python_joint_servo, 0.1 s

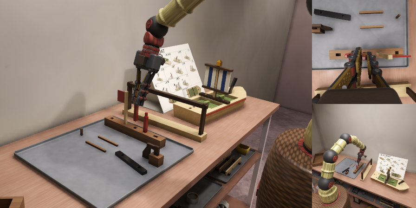R joints 12 27 29 74 23 53 -107, 691 -46 153, 5 31 -95, 99 -16 0, 11. Torso joints 253. Camera 133 919 562, 42 -84 -35, -88 -47 8
arm.servo_j([0.202, 0.468, 0.506, 1.295, 0.406, 0.918, -1.874])
arm.gripper.move(0.011)
torso.move(0.253)

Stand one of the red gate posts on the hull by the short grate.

arm.servo_j([0.221, 0.408, 0.479, 1.315, 0.392, 0.965, -1.795])
arm.gripper.move(0.000)
